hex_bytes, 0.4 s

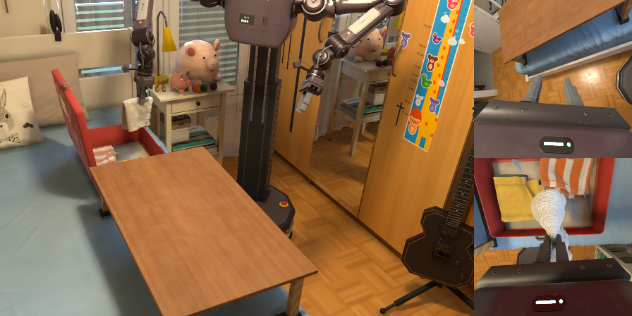R -373 883 2037, -12 99 -7, -52 0 86, 8. L 291 733 1701, -35 76 -54, -16 52 84, 39. Base. Camera 1751, 3 49 87, 100 -6 0

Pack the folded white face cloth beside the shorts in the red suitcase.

7DAB0C95F7F57EF84CF65800800800800800800A44800800800
